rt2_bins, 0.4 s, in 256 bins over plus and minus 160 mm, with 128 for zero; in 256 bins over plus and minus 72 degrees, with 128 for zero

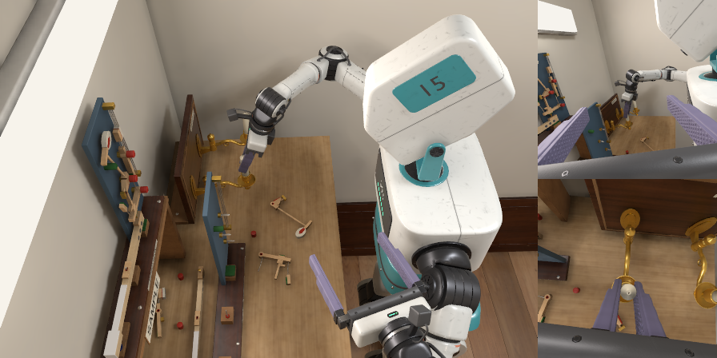R 489 -266 175, 35 -2 -93, -5 -100 1, 20. L 245 212 466, 36 -93 -7, -93 -36 -5, 128. Base. Camera 338 705 1275, 5 -64 -77, -100 -1 -6

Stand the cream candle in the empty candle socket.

0 128 128 128 128 128 128 169 128 128 128 128 128 128 0 128 128 128
